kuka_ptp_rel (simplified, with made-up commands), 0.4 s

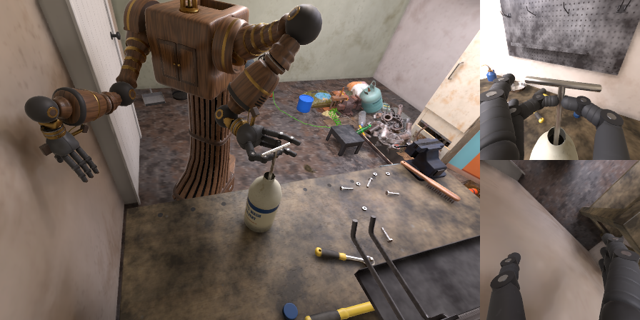R joints 52 -17 62 -11 -115 -82, 680 -81 134, 0 0 -100, 0 100 0, 126, tips 0 -75 145, 23 74 147, 0 74 147, -23 74 147. L joints -37 131 131 -155 106 57, 482 569 332, 42 91 -2, 91 -42 0, 1, tips 0 11 128, 23 -77 145, 0 -8 130, -23 -77 146. Torso joints 806. Camera 984 655 790, -67 -26 -70, -43 90 8

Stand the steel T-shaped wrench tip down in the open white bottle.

R: PTP_REL {A1 -0.04, A2 0.00, A3 0.09, A4 0.00, A5 -0.04, A6 -0.02}
L: PTP_REL {A1 -10.98, A2 5.76, A3 -3.29, A4 2.58, A5 -0.52, A6 11.07}
L: GRIP(0.0)
